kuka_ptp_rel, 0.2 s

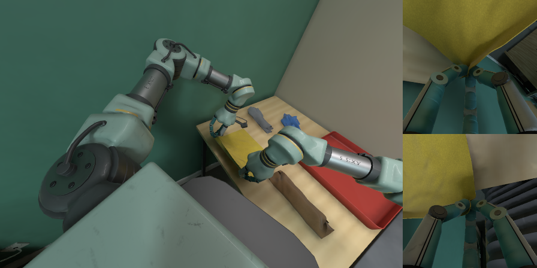R joints 82 14 -94 116 -126 91 57, 357 52 86, -6 20 -98, -94 -33 -1, 0, tips 0 -8 148, 5 5 148, -6 5 148. L joints 99 35 -120 92 -106 105 -113, 447 266 86, -36 19 -91, -64 -76 9, 0, tips 0 6 148, 8 -6 149, -7 -3 148. Torso joints 361. Base. Camera 86 50 591, 49 41 -77, 64 -77 0

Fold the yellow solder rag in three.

R: PTP_REL {A1 0.00, A2 -0.02, A3 0.18, A4 -0.17, A5 0.47, A6 0.06, A7 -0.22}
R: GRIP(2.5)
L: PTP_REL {A1 0.19, A2 0.10, A3 0.01, A4 0.25, A5 0.03, A6 0.11, A7 0.07}
L: GRIP(1.3)
